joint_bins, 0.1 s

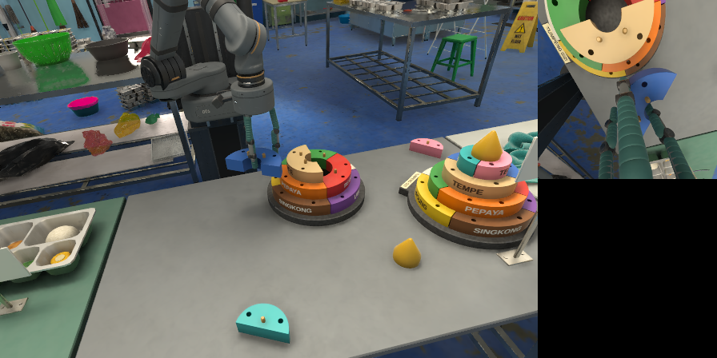R joints 50 -91 27 107 -14 55 -90, 424 112 163, -1 -1 -100, 89 45 -1, 63. Torso joints 777. Base. Camera 1134 49 582, -81 9 -57, 18 98 -10

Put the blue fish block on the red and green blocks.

118 130 129 119 125 137 153 107 128 128 128 128
